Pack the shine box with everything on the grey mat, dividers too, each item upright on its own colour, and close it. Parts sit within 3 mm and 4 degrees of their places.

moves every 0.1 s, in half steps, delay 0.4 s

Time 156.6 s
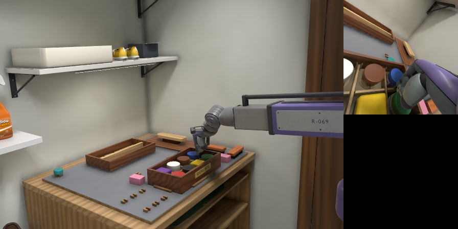C513 R527619568496599510468489594000t521545580i518549619m506537588r491532579l481532571e559569521

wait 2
R502498502
R500498504
R498498504
R498498504
hold
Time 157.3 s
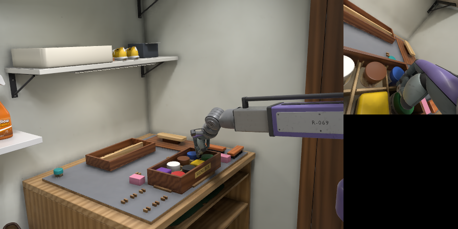C513 R527620568496599510468489594000t521545580i518550619m506537588r491532579l481532571e559570521

hold
hold
hold
hold
R504492498
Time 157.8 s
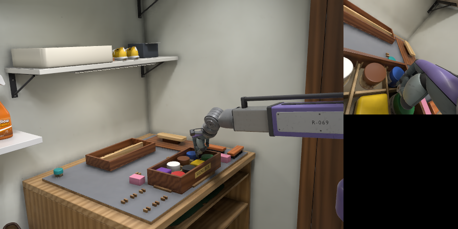C513 R526620568496599510468489594000t521545580i518550619m506537588r491532579l481532571e559570521

R504484498
R504470498
R502462498
R502458500
R502462500
R502476500
R502488500
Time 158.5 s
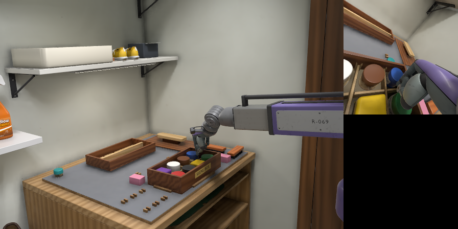C513 R526616568496599510468489594000t521545580i518550619m506537588r491532579l481532571e559566521

hold
hold
hold
Rt500500502i500503501
Rt499498513i499516503m499505509
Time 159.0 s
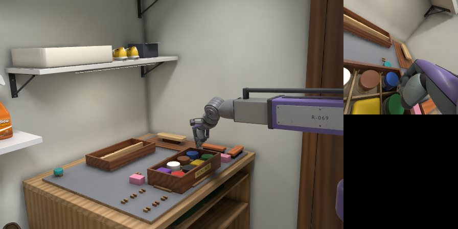C513 R526610568496599510468489594000t521545580i518550619m506537588r491532579l481532571e559561521

Rt496480535i500533504m498521526
Rt494458540i502541501m499550534l501500500
Rt495448528i505534498m501559525
Rt498465511i506524496m502542511
Rt499480500m502525500
Rl501500500
Rt499495499m500506499
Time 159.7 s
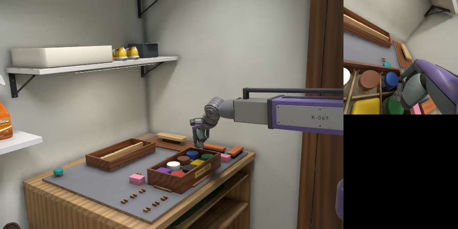C513 R526610568496599510468489594042t517520618i518586623m504568619r491532579l481532571e559562521

R494494500500498500500t500502500i500496501m500496500
R482486503500494500500t500507500i500492502m500491500
R458482508498486498500t500510500i500490503m500488500
R430486513496478498500t500511500i500494502m500489500
R409492518496470498500t500511500i500494502m500489500
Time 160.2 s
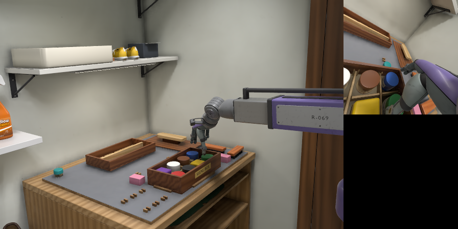C513 R526610568496599510468489594093t515491622i523603619m506604623r491532579l481532570e559561521

R399498518496466498500t500512500i500493501m500489500
R395502518494462498500t500510500i500490501m500488500
R395504518494462498500t500507500i500489500m500488500
R395506518496462498500t500506500i500489500m500489500
R391508519496462498500t500505500i500489500m500489500
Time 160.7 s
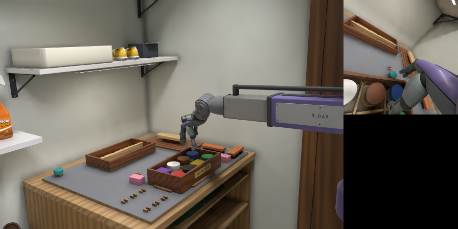C513 R510608571497600507452493587069t515505622i523592622m506588623r491532579l481532570e545559530

R399508516496466498500t500506500i500489500m500495500
R413508516496474498500t500507500i500495500m500496500
R442504510498482498500t500507500i500495500
R472500505t500508500i500497500
Rt500504500
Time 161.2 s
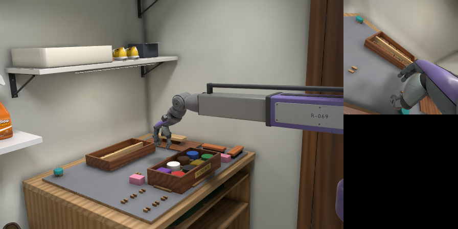C513 R482610576499600502426498567041t515517622i523575623m506570623r491532579l481532570e523559544

Ri500498500m500499500r500500499
Rt500506498i500496499m500496499r500499498l501500499
Rt500502500i501500500m500500499r500500499l501500500 B501500500
Ri500501500m500501500 B507502500
B518504500
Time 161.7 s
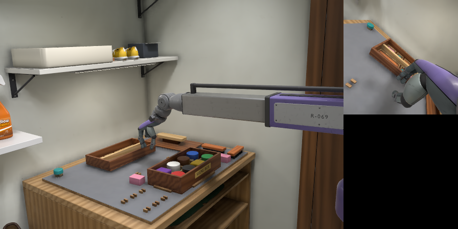C513 R472611577500600500419500559027t515526622i523568623m506568623r491532579l481532570e516559548

B530507500
B540509500
B546510500
B548511500
B547511499
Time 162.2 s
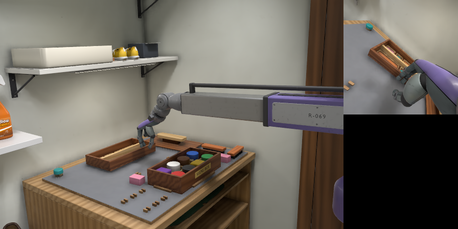C513 R468610580500600500419500559025t515528622i523568623m506568623r491532578l482532570e510560552

B542509499
B534507500
B523505500
B511503500
hold
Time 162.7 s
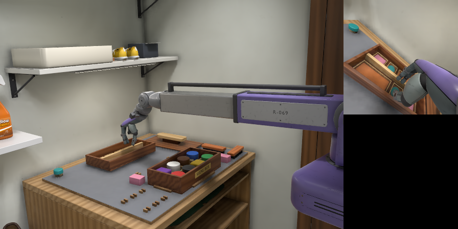C513 R446611596500600500419500559025t515528622i523568623m506568623r491532578l482532570e489559568

R504496498
hold
hold
hold
hold
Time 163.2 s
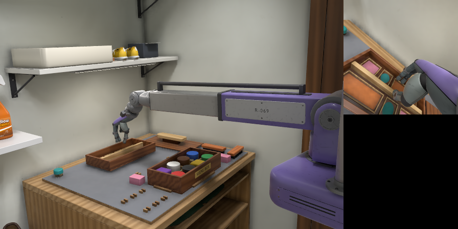C513 R440611601500600500419500559025t515528622i523568623m506568623r491532578l482532570e484559571

R502518500
R502538500
R500550500
R502550500
R502542500
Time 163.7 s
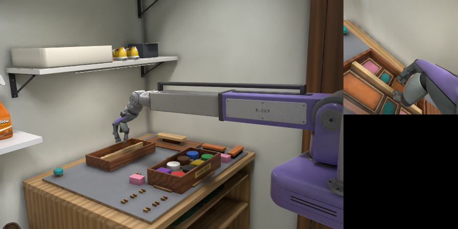C513 R440611601500600500419500559025t515528622i523568623m506568623r491532578l482532570e484561571

R504528500
R504514500
R502504500
hold
hold
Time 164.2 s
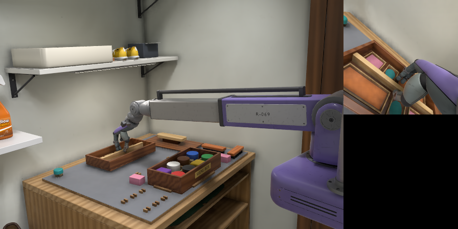C513 R439623601500600500419500559025t515528622i523568623m506568623r491532578l482532570e483571571

hold
hold
hold
R504494500
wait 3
Rt500503500i500499500m500498500
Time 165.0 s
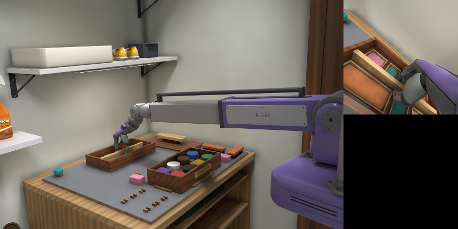C513 R439625601500600500419500559025t515528622i523568623m506568623r491532578l482532570e483571571

Rt500506500i500495500m500495500
hold
Rt500505500i500495500m500495500
Rt500505500i500495499m500495500
Ri500495499m500495500
Rt500499499m500495500
Ri500499500m500499500
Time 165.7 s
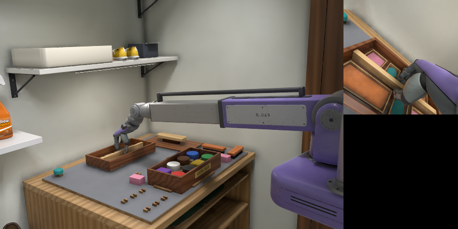C513 R440624601500600500419500559016t515533622i523564623m506563623r491532578l482532570e484571571

Rt501510497m500496498
R502498498t502524491i499493498m499490495r500499496l501500498
Rt504535482i498486495m499483491l502499496
Rt505535480i497484494m498481489r500499496
Rr500499496l502500496
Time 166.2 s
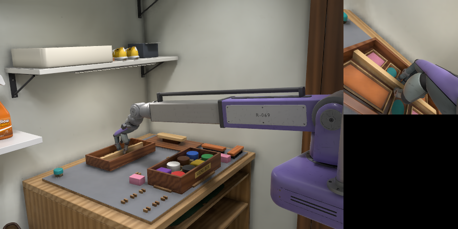C513 R440624601500600500419500559011t515533622i523559622m506559623r491532578l482532570e484571571

Rm495481490r500499496l501499496
Rr500499496l501499496
Rr500499496l501499496
Rr500499496l501500497
Rr500499496l501500497
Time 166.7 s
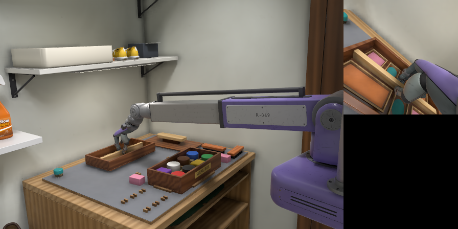C513 R439624601500600500419500559006t515537622i523558622m509558623r491530574l483531565e483571571

Rr500498503
hold
hold
Rr500499505
hold
Rr500499505
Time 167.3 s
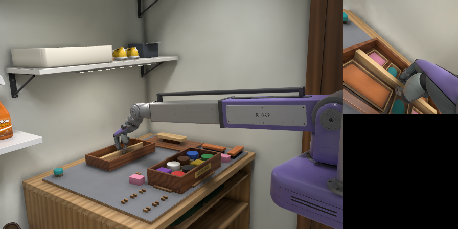C513 R439624601500600500419500559006t514538621i522559622m505558623r492528570l484530559e484571571

hold
hold
hold
hold
R502482500
R506464498
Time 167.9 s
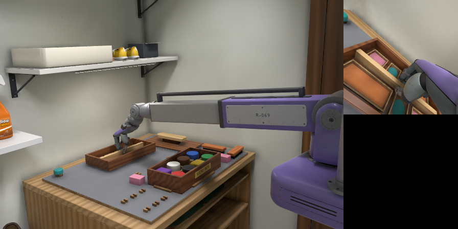C513 R439624601500600500419500559006t514538621i522559622m505558623r492526578l484530559e484571571

R520442489
R537428476
R557428464
R570438453
R580450449500498500500
R582460445
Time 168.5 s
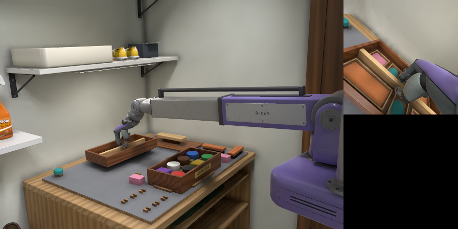C513 R443615599500600500419500559006t515538621i522560622m505558623r492526578l484530559e487563569

R586466444
R586470444
R588478442
R584488444498498500500
R568502455
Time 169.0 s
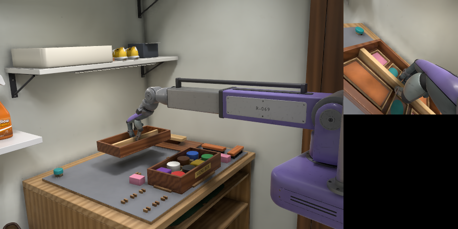C513 R462604585500600501419499558006t515538621i522560622m505558623r492526578l484530559e506554555

R549512468
R527510483
hold
hold
hold
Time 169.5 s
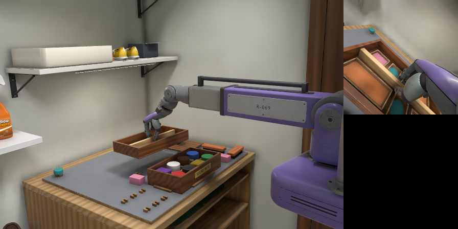C513 R480603573499600500418499558006t515538621i522560622m505558623r492526578l484530559e524553543

B496499500
B485497500
B471495500
B458493500
B449491499
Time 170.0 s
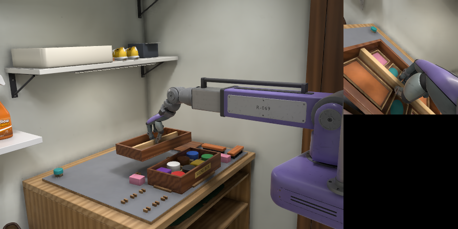C513 R481604572500600500418500558006t515538621i522560622m505558623r492526578l484530559e525554542

B446490499
B449490500
B454491500
B467494500
B480497500
